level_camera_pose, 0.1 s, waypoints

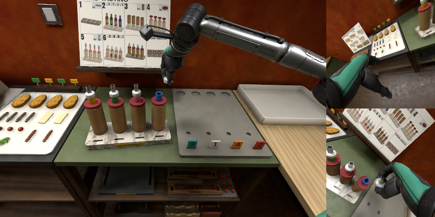R 27 265 506, -2 100 -1, -21 0 98, 23, tips 15 27 124, 24 65 126, 6 66 125, -10 43 56, -22 42 51. L -486 295 137, 0 100 0, 37 0 -93, 96, tips 15 12 123, 21 -106 124, 4 -106 125, -13 -107 122, -28 -104 102. Base. Head -22 33. Camera 537, 2 62 78, 100 -4 0
R507566376498600499479500598023t500500500i500500500m500500500r500500500l500500500 L379574284500600500537500407096t500500500i500500500m500500500r500500500l500500500 B500500500 E500500

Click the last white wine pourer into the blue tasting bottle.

R499573377498600500479500598007t503529489i497484495m500485494l501499501 B499500500 E501499
